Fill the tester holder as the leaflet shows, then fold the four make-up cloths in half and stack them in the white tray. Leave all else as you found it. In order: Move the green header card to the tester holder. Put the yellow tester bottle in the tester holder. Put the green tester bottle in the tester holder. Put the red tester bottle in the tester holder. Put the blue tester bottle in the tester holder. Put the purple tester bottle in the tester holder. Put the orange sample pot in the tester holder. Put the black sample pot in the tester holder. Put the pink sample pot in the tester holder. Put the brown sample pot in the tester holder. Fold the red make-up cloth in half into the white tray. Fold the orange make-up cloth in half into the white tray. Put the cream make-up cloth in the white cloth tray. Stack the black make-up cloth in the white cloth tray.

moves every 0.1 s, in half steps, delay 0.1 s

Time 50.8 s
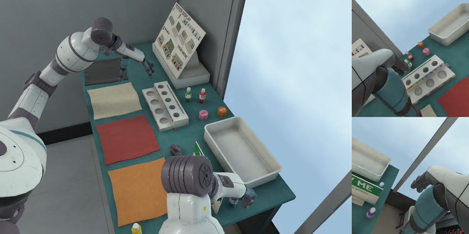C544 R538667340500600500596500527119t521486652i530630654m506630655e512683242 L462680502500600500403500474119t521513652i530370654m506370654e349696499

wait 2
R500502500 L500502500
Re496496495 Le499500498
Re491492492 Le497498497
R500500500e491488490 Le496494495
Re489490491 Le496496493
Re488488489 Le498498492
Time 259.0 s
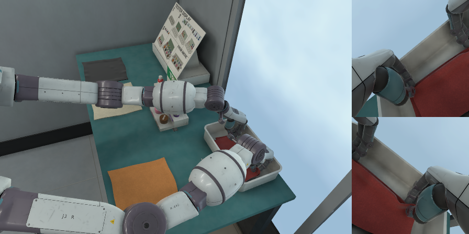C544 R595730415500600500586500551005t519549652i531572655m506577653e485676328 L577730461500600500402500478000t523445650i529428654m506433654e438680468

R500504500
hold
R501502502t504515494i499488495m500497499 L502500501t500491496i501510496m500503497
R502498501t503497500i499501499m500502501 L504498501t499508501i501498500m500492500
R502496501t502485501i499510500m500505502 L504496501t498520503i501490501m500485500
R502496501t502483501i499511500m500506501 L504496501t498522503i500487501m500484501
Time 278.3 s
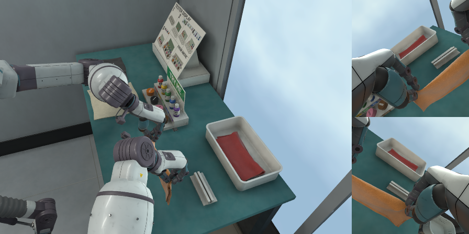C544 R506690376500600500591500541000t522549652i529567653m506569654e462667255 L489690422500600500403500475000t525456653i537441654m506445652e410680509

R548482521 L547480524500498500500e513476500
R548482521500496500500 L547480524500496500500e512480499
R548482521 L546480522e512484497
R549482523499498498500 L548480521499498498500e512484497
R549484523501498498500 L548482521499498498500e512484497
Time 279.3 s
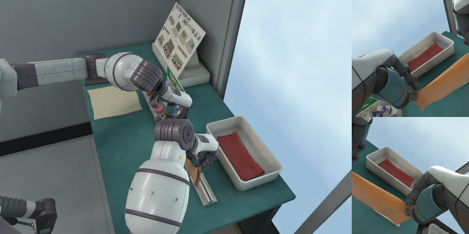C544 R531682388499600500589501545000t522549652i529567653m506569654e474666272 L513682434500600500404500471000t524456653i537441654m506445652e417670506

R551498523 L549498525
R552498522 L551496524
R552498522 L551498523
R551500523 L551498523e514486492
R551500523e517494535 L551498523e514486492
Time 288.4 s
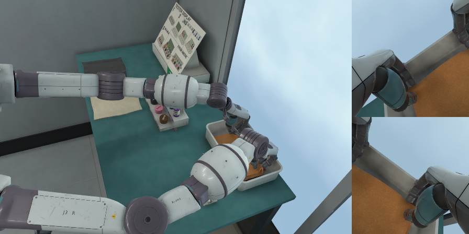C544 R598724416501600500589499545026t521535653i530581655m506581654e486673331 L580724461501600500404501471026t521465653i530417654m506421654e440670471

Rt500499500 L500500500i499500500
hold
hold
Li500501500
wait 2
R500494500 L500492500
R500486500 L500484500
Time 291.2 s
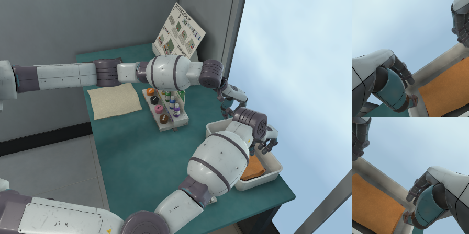C544 R588695412501600500589499545027t521535653i530582654m506582655e488665317 L569695458501600500404501471026t522466653i530419655m506419654e435663484

R484500496t500496500i500504500m500504500 L486500494t500503500i500496500m500496500
R468500491t500493500i500507500m500507500 L469500488t500507500i500493500m500493500
R449500482t500492500i500507500m500507500 L447500484t500508500i500492500m500492500e472516540
R434498476 L433496478e466516546
R419498472 L419498474e462524547
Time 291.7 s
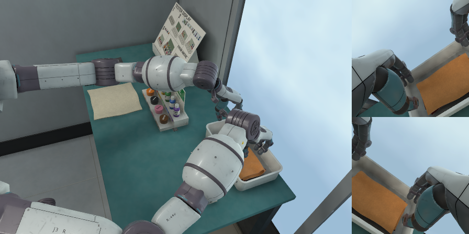C544 R578696409501600500589499545041t521527653i530589654m506589655e486668308 L560695454501600500404501471042t522473653i530411655m506411654e430666491

R412496472 L414500469e459526545
R410500470 L410500470e459524544
R410498470 L410500470e459520539
R408500471 L410498470e463518536
R408500471 L407500469e465518531
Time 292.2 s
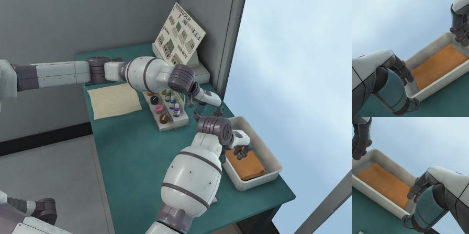C544 R555695401502600500589498545043t521526653i530589654m506589655e480672290 L537695447502600500404502471043t522474653i530410655m506410654e419673502

R408500471 L407500469e465518529
R409498469 L410500470e466514527
R409500469 L410500470e469514524
R410500470 L410500470e471512523
R409500473 L408500471e471512521
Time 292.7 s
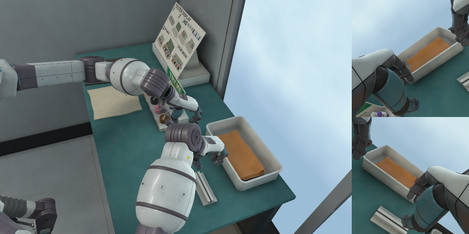C544 R532695393502600500589498545043t521526653i530589654m506589655e473673275 L514694439502600500404502471043t522474653i530410655m506410654e410677510

R408500477 L407502475e469512522
R405500482 L406500484e467510522
R403502491 L405502491e462510526
R404502501 L404504501e455508530
R405504511 L405504511e448506534
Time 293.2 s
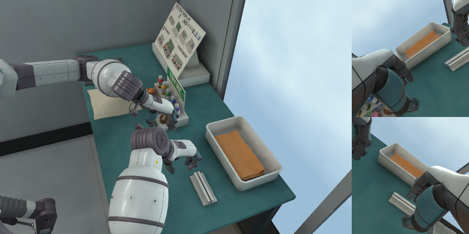C544 R508694390502600500589498545043t521526653i530589654m506589655e469673267 L490695435502600500404502471043t522474653i530410655m506410654e400680516

R409506523 L409508525e437506542
R412506534 L413508536e430500544
R418508547 L419510549e419496549
R423510558499500502500e529522569 L425510558e407492553
R431510569e531524585 L433510568e398484551
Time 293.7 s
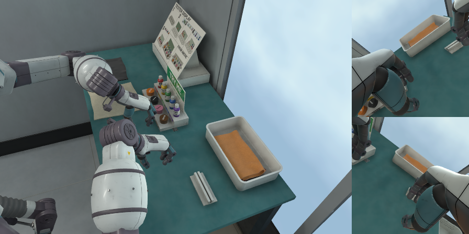C544 R484697400501600500590499545043t521526653i530589654m506589655e472678277 L466697447501600500404501471043t522474653i530410655m506410654e380680528

R439510575e530526595 L439512575e391478549
R444512579e528528602 L446512579e386472546
R449512582e525524605 L451512581e383466543
R454510585e521522606 L456510584e382458537
R456512584501500502500e519514605 L456512584
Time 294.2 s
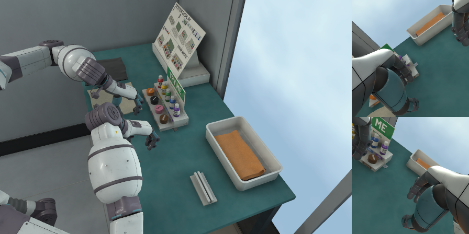C544 R472699419501600500590500545043t521526653i530589654m506589655e479684302 L454700465500600500404500471043t522474653i530410655m506410654e351672540

R457512586e525486597 L457512586500502500500
R457512586e530458593 L456512584
R459508585e528446594 L459508585
R458510583e523444593 L456512584
R458510583e513454594 L457512586
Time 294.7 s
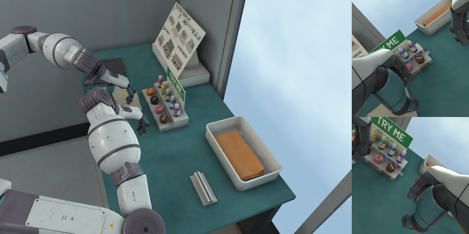C544 R460703443500600499590500544043t521526653i530589654m506589655e485675327 L442703489500600500404500472043t522474653i530410655m506410654e321657544

R458510583e510450595 L459510585500500500500
R458512583e501464596 L459510585
R459512585e492482598 L456512584
R457512586e491470597 L457512586498500501500
R456510584502502499500e487468596 L459510585
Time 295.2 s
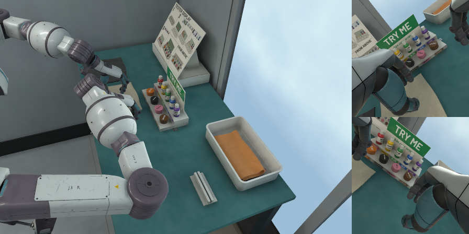C544 R449706465500600499590500544043t521526653i530589654m506589655e485667352 L431706511500600500404500472043t522474653i530410655m506410654e299638541

R458510583e479484592 L457512586
R458512583e470504590 L456512584500500500500
R458510583e467506587 L456512584
R458512583e464506584 L458512583
R458518583e466484583 L459516585500500500500
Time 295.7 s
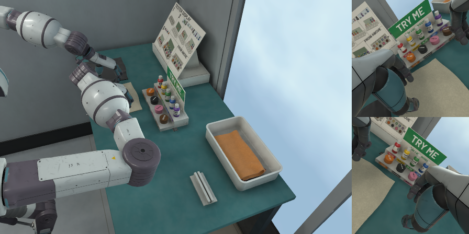C544 R439708484500600499590500543043t521526653i530589654m506589655e478665376 L421709530500600500404499472043t522474653i530410655m506410654e286622535

R460524583e469468578 L462524582
R467530572e467482566 L467534572
R475538562e467506551 L474540560
R484538544e475516535 L482536545
R490528530 L488528531
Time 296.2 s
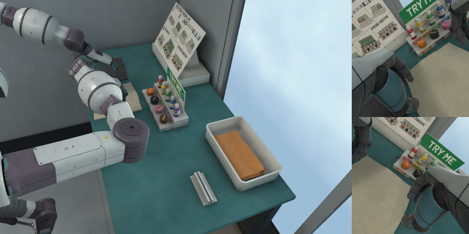C544 R431716501500600499590500543043t521526653i530589654m506589655e469663392 L413717547499600499404499472043t522474653i530410655m506410654e283618533

R494514514 L494514516
hold
R500500500
hold
R502502499
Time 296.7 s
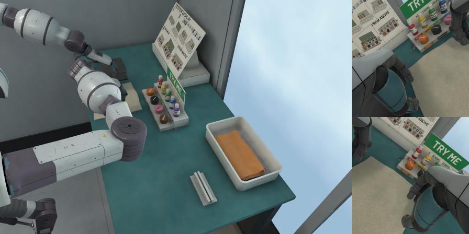C544 R430718503500600500590500544043t521526653i530589654m506589655e468664394 L413719549500600500404500472043t522474653i530410655m506410654e283618533

R502506499 L500506500
R499512498 L500512500
R501522498 L499522498
R501528498 L501526498
R503534497 L501532498500502500500
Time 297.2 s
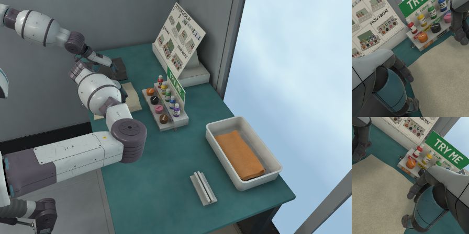C544 R430723503500600500590500543043t521526653i530589654m506589655e468666393 L413723549500600500404500472043t522474653i530410655m506410654e284619534

R501536496 L501534498
R501536496e495534489 L501534498
R501530498e490548488 L501530498
R501524498e491540490 L499524498502500499500
R499518498 L499518498
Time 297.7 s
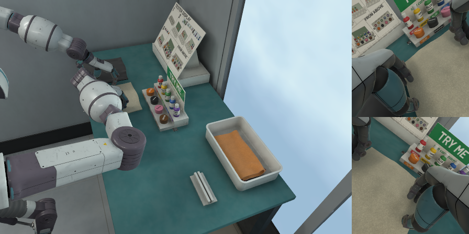C544 R431730502500600500590500543043t521526653i530589654m506589655e466675391 L413730549500600500404500473043t522474653i530410655m506410654e286623536

R499508498
hold
L500500500
R500500500
hold
R500502500 L500502500
R500504500 L500504500
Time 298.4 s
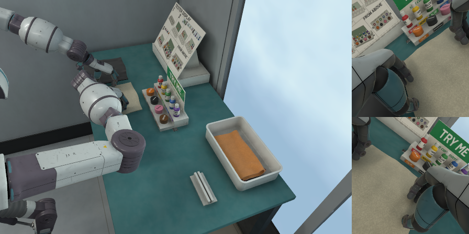C544 R431732502500600500590500543043t521526653i530589654m506589655e466676390 L413731549500600500404500473043t522474653i530410655m506410654e287623536

R500506500 L500506500
R500506500 L500506500
R500506500 L500506500
R500506500 L500506500
R500506500 L500506500
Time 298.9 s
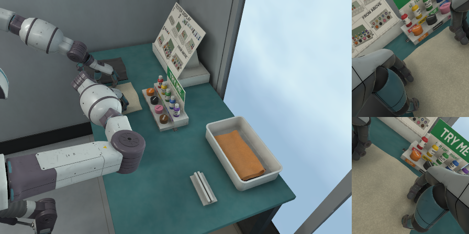C544 R431733502500600500590500543043t521526653i530589654m506589654e466677390 L413733548500600500404500473043t522474653i530410655m506410654e287624536

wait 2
Rm500501500
hold
Ri500501500m499501500
Ri500501501 L500502500
R500506500 L500504500
Rm500501501 L500506500
Rt501500500 L501506502
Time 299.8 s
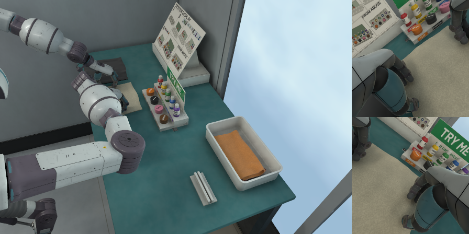C544 R431733502500600500590500544043t521526653i530589655m505590654e466677390 L413734548500600501404500473043t522474653i530410655m506410654e287624536

L501508502
hold
Ri500501500
hold
hold
Rt501499501 Lm500500501
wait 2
Lt500499500
hold
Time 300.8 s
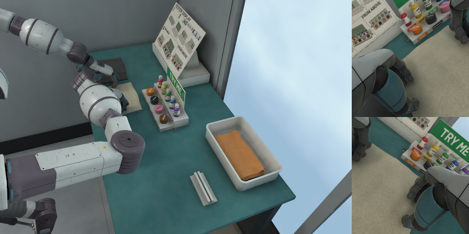C544 R431733502500600500590500544042t521527654i530589655m506590655e466677390 L413734548500600501404500473043t522474653i530410655m506411655e287624536

Li501500500
R502506501t501503500i500498500m500498501 Lt500498500i500502500m500502500
Rt500506500i500494500m500495500 L502506501t500495500i500505500m500506500
R505506503m500495500 L505506503
R505506503t500507499i500493499m500494499 L505506503t500495500i500506500m500506500
R505506503t500507499i500493499m500494499 L505506503t500495500i500506500m500506500
R504506501i500493500m500494500 Lt500495500i500506500m500506500
R506504500t500505500 L503506503t500495500i500507500m500506500
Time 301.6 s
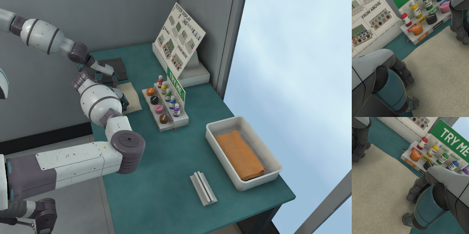C544 R432733502500600500590500544031t521532654i530582654m506585654e466677390 L414734549500600501404500473033t521470654i530416655m506418655e288625537

R506504500t500505500i500495500m500499500 L503506503t500494499i500508499m500507499
R505506503t500505500i500493500m500501500 L505506503t500494499i500508499m500507499
R505506503t500506500 Lt500494499i500508499m500507499
R507506502t500507499i500493499m500502500 L505506503t500495500m500506500
R507506502t500502499i500492499 Lt499500500i500506500m500505500
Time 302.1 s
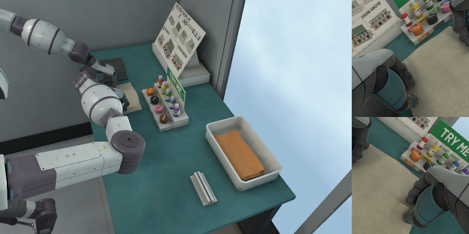C544 R433733503500600500590500543022t521536654i530575655m506582654e466677390 L415734549500600501404500473021t522466653i530424655m506427655e289626537

R507506502i500493499 L505508503i500506500m500505500
R507504502i500494500 L505506503i500506500m500506500
R507506502i500493500 L505506503i500508499m500506499
Ri500493500 Li500508499m500506499
Ri500494499 Li500508499m500506500
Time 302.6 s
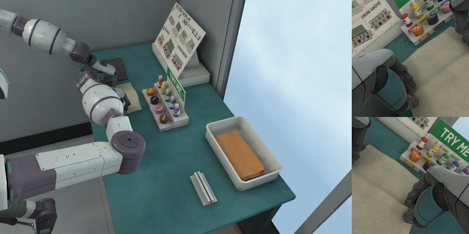C544 R434733503500600500590500543019t521535654i530566656m506582654e466677390 L416734549500600500404500473017t522470654i530431656m506435655e289627537

Rt501514497i500491496m500497500 Lt500497499i500507499
Rt502524493i499486493m500493498 Lt500488498i500506498m500501499
Rt503531489i499482491m500491497 L501506502t501476495i499512495m501505497
Lt502467491i499517492m501508495
Lt502471490i499516492m501509495
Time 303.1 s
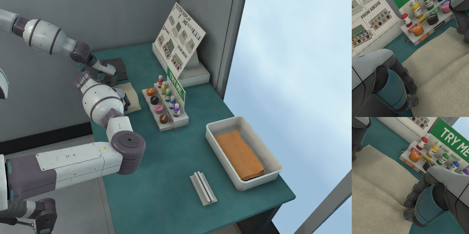C544 R434733503500600500590500543007t520542652i527563654m506575652e466677390 L416734549500600500404500473000t523459652i530441653m506440653e289627537

Rt505527491i503480492m500498500 Lt501478491i499514493m500508496
Rt505527490 Lt502479492i498514494
Ri502479491m500498500 Lt503478492
Rt503529490i499478491m500497500 Li501517493m502507497
Lt503476491
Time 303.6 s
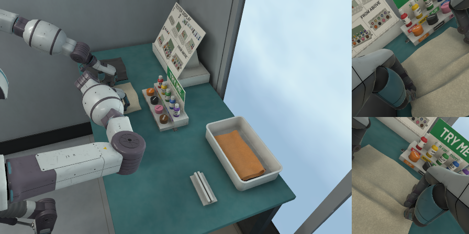C544 R434733503500600500590500543004t522542653i532562655m506571651e466677390 L416734549500600500404500473000t521454651i528442653m505443653e289627537

Rt503529489
Rt503531488m500498499
R500504500 L499502502
R500502500 L499500502
R500498500m500499500 L499496502
R500494500 L501492502
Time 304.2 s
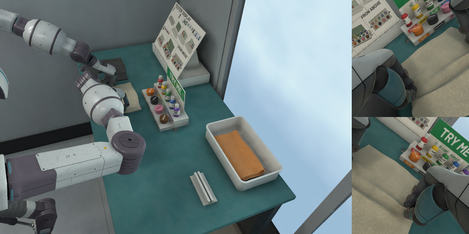C544 R434733503500600500590500543003t521542653i530562655m506569650e466677390 L416734549500600500404500473000t522454652i529442653m507443653e289627537

R500488500 L501488502
R500486500 L501486502
R500484500 L500486500t503475490
R500486500 L500486500
R500488500 L500488500
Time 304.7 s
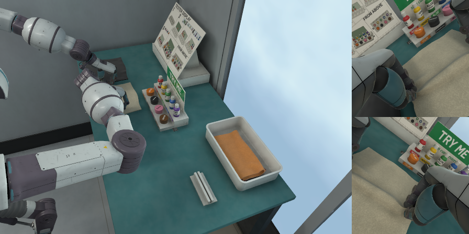C544 R434729503500600500590500543002t521542653i530562655m506568651e466675390 L416730550500600500404500473000t522454652i529443653m507443653e288625537

R500492500 L500492500
R500494500 L500496500
hold
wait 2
R500496500 L500496500
R500490500 L500490500
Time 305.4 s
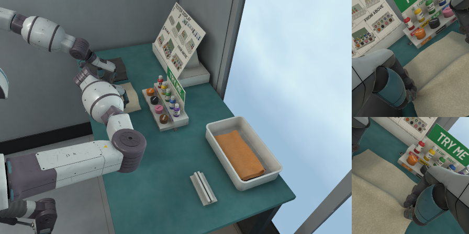C544 R434728503500600500590500543002t521542653i530562655m506568651e467675390 L416729550500600500404500473000t522454652i529443653m507443653e288625537

R500482500 L500482500
R500478500e505482503 L500476500
R500472500 L500470500
R502468499 L500470500
R502468499 L500470500
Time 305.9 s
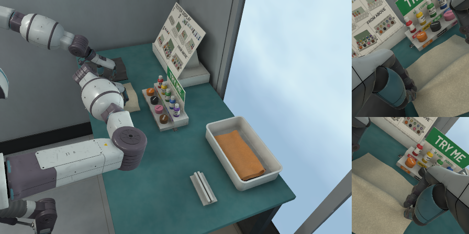C544 R434723503500600500590500543002t521543653i530562655m506568651e467671391 L416723550500600501404500473000t522454652i529443653m507443653e286622536

R502468499 L500468500
R500468500 L500468500
R501468502 L500468500
R501468502e505478503 L502468501
R502468499e511458503 L502468501
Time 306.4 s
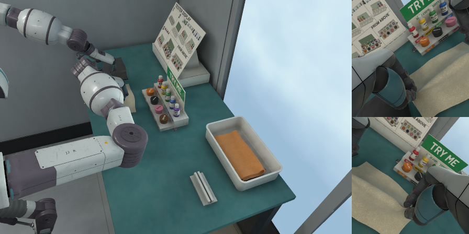C544 R434714503500600500590500544002t520543653i531562655m506568651e468667391 L416715550500600501404500473000t522454652i529443653m507443653e285619534

R504468499e515442502 L502468499
R504470499e511452501 L502468499
R504468499e508464500 L502468499
R502468499e508460500 L502470499
R504468499e510448499 L504470499
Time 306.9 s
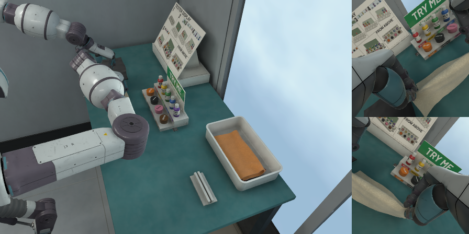C544 R435707503500600500590500543002t520543653i531562655m506568651e471656392 L417707550500600501404500473000t522454652i529443653m507443653e283617533

R506466498e508452500 L504468499
R506468498e507470496 L504468499
R506468498e505478496 L506468498
R506468498e505462496 L508468498
R507470496e507446496 L507472496
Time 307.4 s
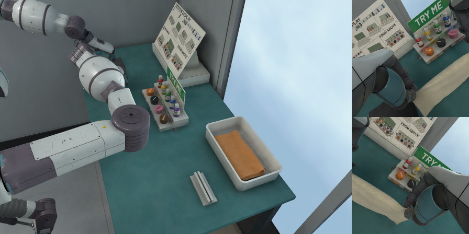C544 R436698503500600500590500543002t520543653i531562655m506568651e472646392 L418699549500600501404500473000t522454652i529443653m507443653e282616533

R507470496e507452494 L505472496
R505476496e505474494 L503476497
R504480499e501486498 L506478498
R504486499 L504488499
L502492501
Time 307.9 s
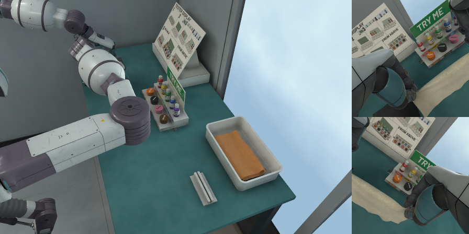C544 R438692502500600500590500544002t520543653i531562655m506568651e473639391 L419693548500600500404500473000t522454652i529443653m507443653e282616533

hold
R500500500
L500500500
hold
hold
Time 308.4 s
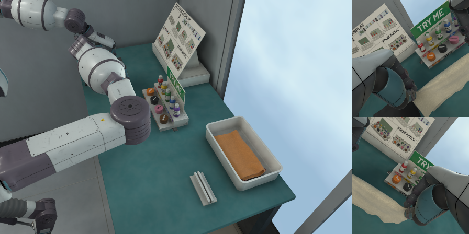C544 R438691502500600500590500543002t520543653i531562655m506568651e473639391 L420692549500600500404500473000t522454652i529443653m507443653e282616533

R505498490 L503500491
R509498481 L509498481
R516498468 L518498468
R521498458 L522496460
R525496451e527496450 L525496451
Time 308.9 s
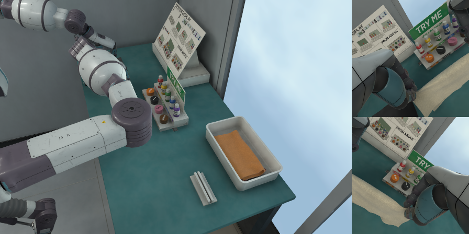C544 R440691497500600500590500544002t520543653i531562655m506568651e477639385 L422692544500600500404500473000t522454652i529443653m507443653e284618534

R528496446e528494446 L528496446
R529496443e529494441 L527494444
R527496444e527498442 L527496444
R528496446e524498441 L528494446
R528496446e522498441 L528496446
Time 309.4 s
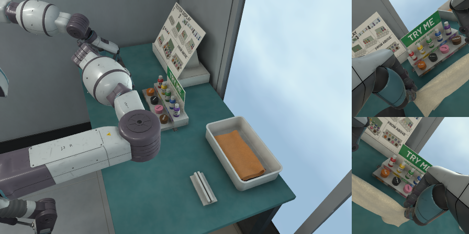C544 R447690484500600501590500544002t520543653i531562655m506568651e483638371 L429691530500600500404500473000t522454652i529443653m507443653e291626538

R529496443e522498439 L528494446
R527498444e521500437 L527498444
R527494444499498502500e517496439 L527494444500498500500
R527494444 L527494444
R529496443498500501500 L527498444
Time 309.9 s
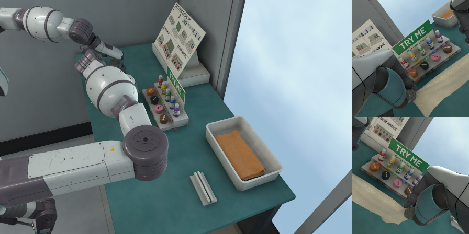C544 R454689469499600500590500544002t520543653i531562655m506568651e488638355 L436689516500600500404500472000t522454652i529443653m507443653e301638542

R530496445 L530496445
R528496446e510496436 L530496445e558550512
R527496444e509494433 L527496444e561548509
R527496444e509494431 L527494444
R527496444e507498431 L527496444
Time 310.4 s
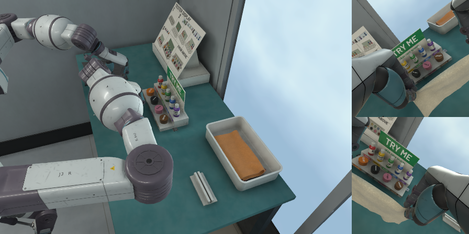C544 R461688455500600500590500544002t520543653i531562655m506568651e491637338 L443688502500600500404500472000t522454652i529443653m507443653e316652544

R529496443e504498430 L529496443500500500500
R529496443e501498433 L529496443
R529496443e500498429 L528494446
R527496444e498498430 L527496444
R527496444e497498426 L527496444
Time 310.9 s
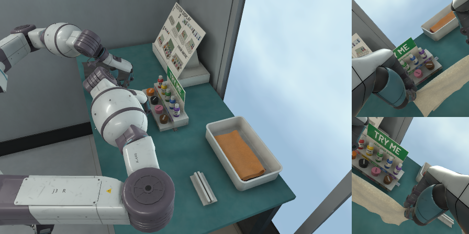C544 R469687441500600500590500544002t520543653i531562655m506568651e491637321 L450687488500600500404500472000t522454652i529443653m507443653e334663543

R527496444e495498426 L527496444
R529496443e492500429 L530494445
R530494445e490500430 L529496443
R528496446e488498431 L529494443
R527496444e485498429 L527494444
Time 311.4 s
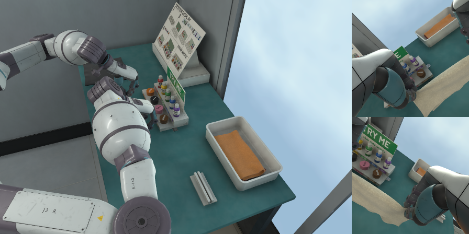C544 R476685426500600500590500544002t520543653i531562655m506568651e489637303 L458686473500600500404500472000t522454652i529443653m507443653e354671540

R527496444500498500500e481500430 L527496444500498500500
R529494443e478498427 L528496446
R532496445 L530496445
R532496447 L532496447
R535496448 L535496448
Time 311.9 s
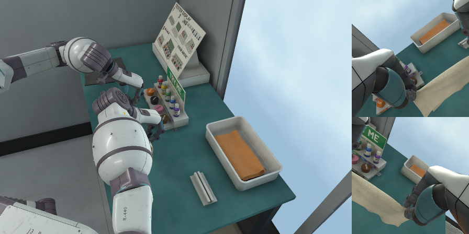C544 R483685412500600500589500545002t520543653i531562655m506568651e484637285 L465684459500600500404500471000t522454652i529443653m507443653e373675533

R537496449 L535494450
R540496451e474498441 L538494451
R540496453e474494447 L541494455
R543494456e474496449 L544494458
R547496461e476498455 L547494461
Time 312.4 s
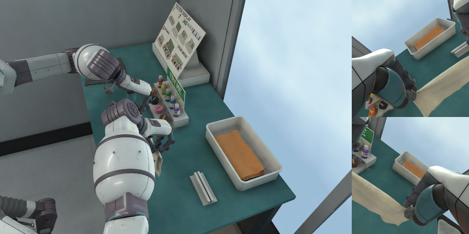C544 R493683400500600500589500545002t520543653i531562655m506568651e477636271 L475683446500600500404500471000t522454652i529443653m507443653e391677524

R552498464 L549496462
R555498467 L553496468
R557496473 L557496473
R558496479 L558496479e540490473
R560496484 L558496485e535488477
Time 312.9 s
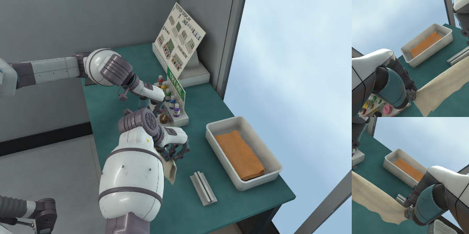C544 R507683392499600500589501545002t520543653i531562655m506568651e473637264 L488682438499600500404499472000t522454652i529443653m507443653e404676515

R562496490 L560496491e533490478
R562498496 L562498496e529494479
R561498503 L563498502e527492479
R562498506 L563496508e522490483
R561498509 L562496511e521490485
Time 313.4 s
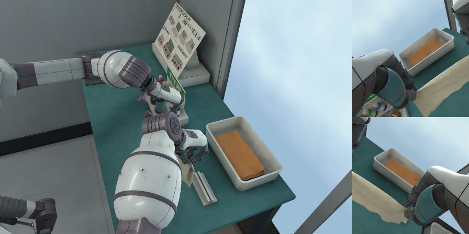C544 R523682390499600500589501545002t520543653i531562655m506568651e474637266 L504681436499600500404499472000t522454652i529443653m507443653e412673509

R560498513 L559496516e519490486
R560498518 L558498518e516492489
R560498520 L558498520e516490489
R558498520 L561500522e515490487
R558498518 L561498522e517490487
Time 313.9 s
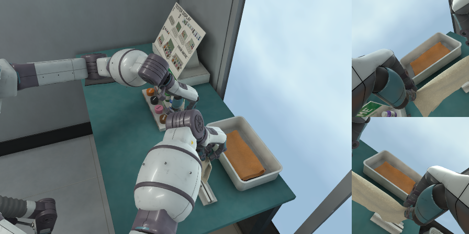C544 R538681394499600500589501545002t520543653i531562655m506568651e479637274 L519681440499600500404499472000t522454652i529443653m507443653e417670505

R558498518 L558498520e518490484
R560500518 L559500522e518490484
R560498520 L559496522e518486484
R558500520 L559498522e520486482
R558500520 L559500522e520488482
